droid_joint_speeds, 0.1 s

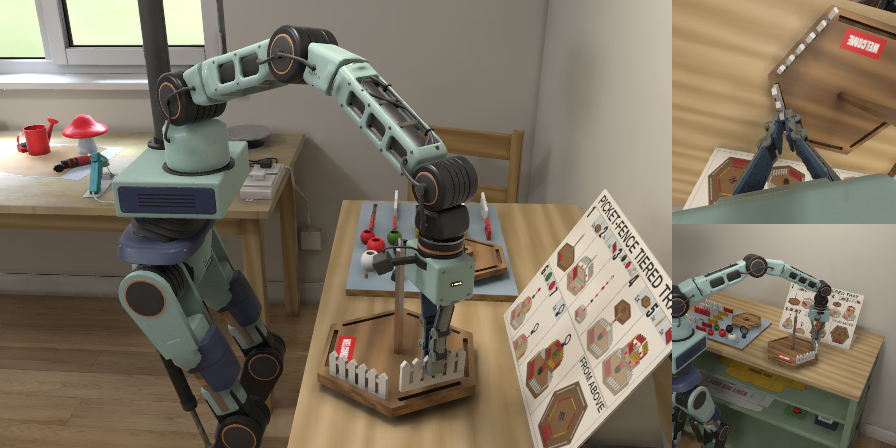R joints 39 65 -12 52 11 64 104, 504 -471 91, -2 -1 -100, -45 89 0, 6. Torso joints 398. Base. Camera 446 -1337 701, -9 91 -41, 100 9 -2

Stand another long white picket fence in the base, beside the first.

[-0.01, 0.02, 0.00, 0.01, 0.00, -0.03, 0.00, 1.00, 0.000, 0.000, 0.000, 0.00]
